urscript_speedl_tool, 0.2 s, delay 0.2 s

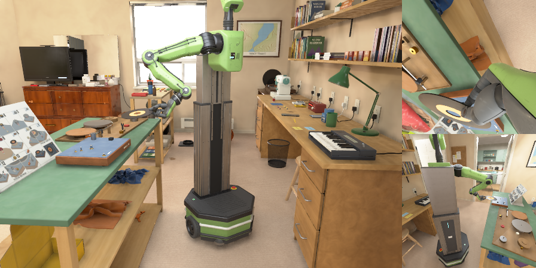R -278 298 1541, -93 -6 -36, -5 100 -3, 0, tips 16 40 124, 17 53 125, 6 45 62, -10 43 56. Base. Camera 475, 0 27 96, 100 0 0

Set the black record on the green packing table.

speedl(in_tool([0.001, 0.126, 0.107, 0.06, 0.42, 0.10]), a=5)
rq_move(255)
set_thumb([0.000, 0.000, 0.000])
set_index([0.000, 0.000, 0.000])
set_middle([0.000, 0.000, 0.000])
set_ring([0.000, 0.000, 0.000])
set_base([0.001, 0.000, 0.00])
